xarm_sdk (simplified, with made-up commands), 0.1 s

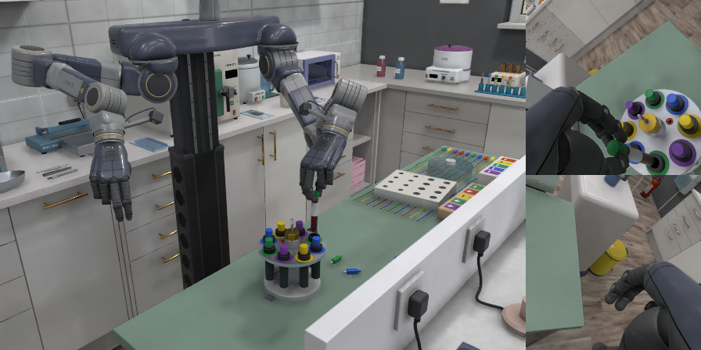R 379 -440 246, 0 0 -100, 92 -39 0, 45, tips 15 17 124, 24 77 125, 7 77 126, -10 40 66, -21 39 60. L 552 -58 230, 0 0 -100, -26 97 0, 10, tips 15 -33 124, 24 -57 125, 6 -59 125, -10 -43 56, -22 -42 50. Base. Camera 1278 -729 677, -75 54 -38, 59 80 -2
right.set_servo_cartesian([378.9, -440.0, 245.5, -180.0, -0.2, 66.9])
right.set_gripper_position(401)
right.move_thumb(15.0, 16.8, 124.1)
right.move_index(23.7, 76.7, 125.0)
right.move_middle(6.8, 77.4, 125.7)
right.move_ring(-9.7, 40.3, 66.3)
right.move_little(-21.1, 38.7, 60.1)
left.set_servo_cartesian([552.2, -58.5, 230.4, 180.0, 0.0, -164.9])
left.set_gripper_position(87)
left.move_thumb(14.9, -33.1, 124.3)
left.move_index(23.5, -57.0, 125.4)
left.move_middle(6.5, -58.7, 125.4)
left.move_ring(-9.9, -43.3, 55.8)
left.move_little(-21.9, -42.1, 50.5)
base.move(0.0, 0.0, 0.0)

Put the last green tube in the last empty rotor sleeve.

right.set_servo_cartesian([379.0, -440.0, 245.4, -180.0, -0.1, 66.9])
right.set_gripper_position(405)
right.move_thumb(15.2, 16.7, 124.1)
right.move_middle(6.8, 77.3, 125.7)
right.move_ring(-9.7, 40.4, 66.3)
right.move_little(-20.8, 38.6, 60.1)
left.set_servo_cartesian([552.1, -58.4, 227.7, 180.3, 0.3, -164.9])
left.set_gripper_position(0)
left.move_thumb(15.9, -43.0, 121.3)
left.move_index(22.3, -51.0, 123.4)
left.move_middle(6.1, -54.0, 123.6)
left.move_ring(-10.1, -43.5, 55.7)
left.move_little(-21.6, -42.1, 50.4)
base.move(0.0, -0.1, 0.0)
